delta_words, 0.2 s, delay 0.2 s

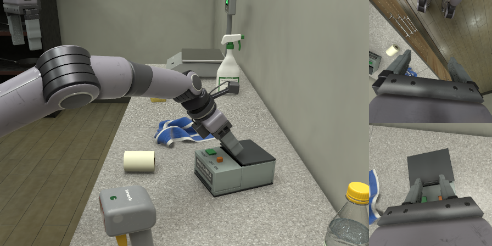R 122 388 801, 57 79 22, 36 0 -93, 44. L -407 156 917, 0 100 0, -71 0 70, 94. Camera 1361, 0 38 92, 100 -1 0

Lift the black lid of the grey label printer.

R right 8 down 1 away 4 tipnear 1 tipleft 5 L right 0
